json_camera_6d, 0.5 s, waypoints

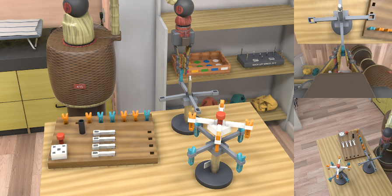R 152 -129 1752, 1 86 50, -98 11 -18, 13. Camera 1059, 0 -84 -54
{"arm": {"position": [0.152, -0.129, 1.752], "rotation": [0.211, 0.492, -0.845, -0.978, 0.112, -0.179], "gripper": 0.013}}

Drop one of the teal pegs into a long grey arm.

{"arm": {"position": [0.153, -0.095, 1.772], "rotation": [0.210, 0.490, -0.846, -0.978, 0.114, -0.177], "gripper": 0.010}}
